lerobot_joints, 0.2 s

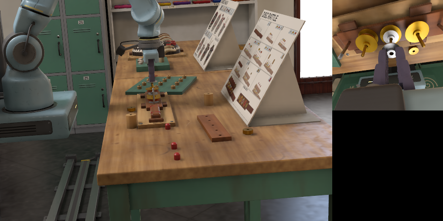R joints -15 24 -18 129 7 33 -24, 440 -2 91, 0 0 -100, 0 -100 0, 12. Torso joints 505. Base. Camera 392 -1677 405, 5 97 -25, 100 -7 -6
{"j1.pos": -14.6, "j2.pos": 24.4, "j3.pos": -18.0, "j4.pos": 129.1, "j5.pos": 7.0, "j6.pos": 33.0, "j7.pos": -23.9, "grip.pos": 16, "t1.pos": 504.7, "forward.pos": 0.0, "left.pos": 0.0, "turn_left.pos": 0.0}

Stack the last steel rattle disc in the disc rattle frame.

{"j1.pos": -14.3, "j2.pos": 24.8, "j3.pos": -17.7, "j4.pos": 129.3, "j5.pos": 7.5, "j6.pos": 32.3, "j7.pos": -23.9, "grip.pos": 0, "t1.pos": 504.8, "forward.pos": 0.0, "left.pos": 0.0, "turn_left.pos": 0.0}
